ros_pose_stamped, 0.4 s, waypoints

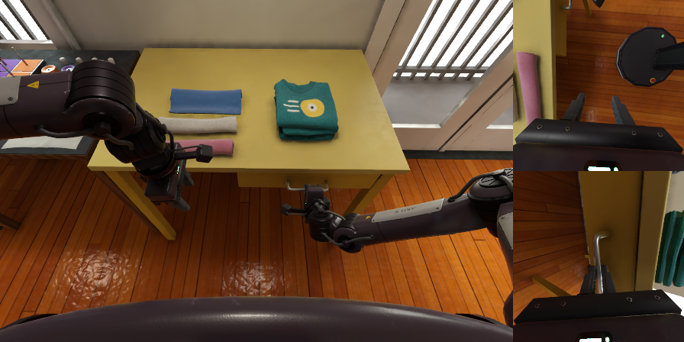R 529 -171 698, 82 -1 -58, 58 0 82, 11. L 388 158 932, 7 -11 -99, -100 1 -7, 50. Base. Head 0 56. Camera 126 0 1416, 56 0 -83, 0 -100 0
right_pose: {position: {x: 0.5287, y: -0.1706, z: 0.6982}, orientation: {x: 0.630, y: 0.625, z: 0.322, w: 0.329}}
right_gripper: {position: 0.0108}
left_pose: {position: {x: 0.3875, y: 0.1580, z: 0.9320}, orientation: {x: 0.702, y: -0.709, z: 0.063, w: 0.013}}
left_gripper: {position: 0.0503}
base: {forward: 0.0000, left: 0.0000, turn_left: 0.000}
head: {pan: 0.000, tilt: 0.979}

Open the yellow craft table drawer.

right_pose: {position: {x: 0.3700, y: -0.1689, z: 0.6986}, orientation: {x: 0.630, y: 0.624, z: 0.323, w: 0.330}}
right_gripper: {position: 0.0005}
left_pose: {position: {x: 0.3874, y: 0.1580, z: 0.9320}, orientation: {x: 0.702, y: -0.709, z: 0.063, w: 0.014}}
base: {forward: 0.0003, left: 0.0001, turn_left: 0.000}
